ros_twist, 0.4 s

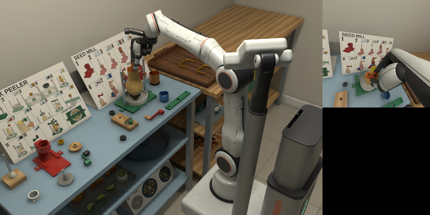R 660 -82 249, 15 22 -96, 82 -58 0, 8, tips 21 45 176, 22 85 178, 10 64 89, -14 61 80, -31 60 72. Base. Camera -325 853 985, 53 -60 -59, -77 -64 -4

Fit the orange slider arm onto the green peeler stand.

twist: {linear: {x: 0.038, y: -0.090, z: 0.051}, angular: {x: 0.00, y: 0.00, z: 0.48}}
gripper: {position: 0.000}
thumb: {thumb_x: 0.000, thumb_y: 0.000, thumb_z: 0.000}
index: {index_x: 0.000, index_y: 0.000, index_z: 0.000}
middle: {middle_x: 0.000, middle_y: 0.000, middle_z: 0.000}
ring: {ring_x: 0.000, ring_y: 0.000, ring_z: 0.000}
little: {little_x: 0.000, little_y: 0.000, little_z: 0.000}
cmd_vel: {linear: {x: 0.000, y: 0.000}, angular: {z: 0.000}}
